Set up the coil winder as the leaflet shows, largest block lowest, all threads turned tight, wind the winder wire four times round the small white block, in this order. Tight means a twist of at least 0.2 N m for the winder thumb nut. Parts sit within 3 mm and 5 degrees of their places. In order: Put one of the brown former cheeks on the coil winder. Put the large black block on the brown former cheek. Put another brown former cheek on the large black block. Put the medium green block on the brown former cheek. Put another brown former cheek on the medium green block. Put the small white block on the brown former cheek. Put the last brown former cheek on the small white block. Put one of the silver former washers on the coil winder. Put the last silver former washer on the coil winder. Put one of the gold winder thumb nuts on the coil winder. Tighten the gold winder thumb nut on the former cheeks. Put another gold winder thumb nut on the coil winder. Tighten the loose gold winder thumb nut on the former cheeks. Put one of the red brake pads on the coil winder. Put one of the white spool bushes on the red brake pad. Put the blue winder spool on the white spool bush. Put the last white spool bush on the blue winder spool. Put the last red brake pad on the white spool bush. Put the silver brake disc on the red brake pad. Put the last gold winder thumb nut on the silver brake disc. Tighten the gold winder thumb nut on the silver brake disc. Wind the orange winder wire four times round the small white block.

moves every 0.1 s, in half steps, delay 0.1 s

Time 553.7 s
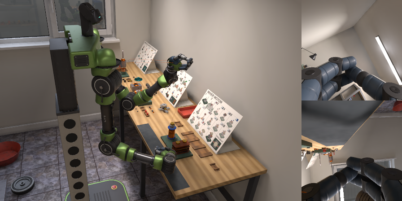C528 R519753566452531582414501449000t500499643i512502645m488502645e448720534 L552605563551457426439421505000t500500643i512497645m488498645e470698621

R483500545493492499500 L485498531
R476498558493490499500 L479498538
R470500563495492498500 L479498542
R466500565496492497500 L480498540
R465500563499494494500 L481498537
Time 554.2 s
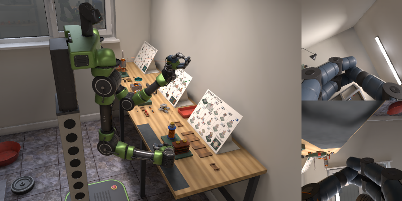C528 R515753576447535577417499444000t500499643i512502645m488502645e446720534 L549605569551457426440420505000t500500643i512497645m488498645e468700624

R467498562501496493500 L481498537
R465498563505498493500 L481498537
R468496564505500493500 L483498536
R472496558506500495500 L483498532
R478496548504500495500 L486498525
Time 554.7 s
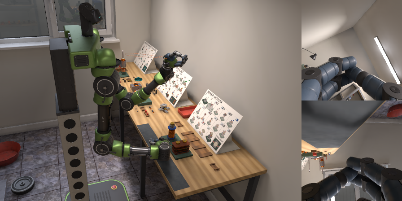C528 R509753588446536576419503441000t500499643i512502645m488502645e440719534 L546605576551457426440420505000t500500643i512497645m488498645e466702627

R485498531 L490498516
hold
hold
hold
Rt500510495i500490496m500491496
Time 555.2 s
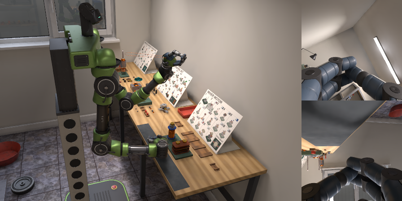C528 R507753593447535577419505441000t500499643i512502645m488502645e437719533 L545605579551457426439421505000t500500643i512497645m488498645e465703629

Rt500504498i500495498m500496498
Rt500499500i500501500m500501500
Rt500497501i500502500m500502500
Rt500499500i500501500m500501500 L496500500
hold
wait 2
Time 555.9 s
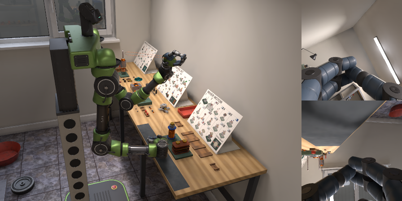C528 R507753593447535577419505441000t500497644i512504646m488504646e437719533 L545605579551457426439421505000t500500643i512497645m488498645e465703629

hold
hold
hold
hold
hold
hold
hold
Rt500499500
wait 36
Rm500499500
hold
hold
hold
hold
R497496520503502496500 L495502507
R496494540504502495500 L494506514
R496490565508504494500 L492512524
R498484582511504492500 L491516530
